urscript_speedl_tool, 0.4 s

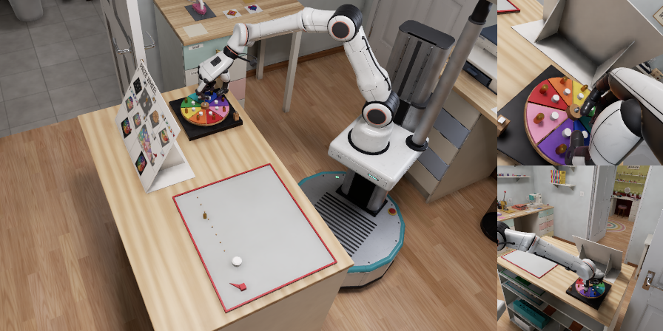R -94 1190 1406, -7 100 -3, -86 -8 -50, 17, tips 24 39 154, 24 93 156, 9 61 102, -14 58 90, -31 56 81. Base. Camera 1267, 4 75 66, 100 -5 0

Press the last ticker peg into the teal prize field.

speedl(in_tool([0.224, 0.089, 0.004, 0.00, 0.01, -0.06]), a=5)
rq_move(224)
set_thumb([0.000, 0.000, 0.000])
set_index([0.000, 0.000, 0.000])
set_middle([0.000, -0.001, 0.003])
set_ring([0.000, 0.000, 0.008])
set_little([0.002, 0.000, 0.002])
set_base([0.000, 0.000, 0.000])
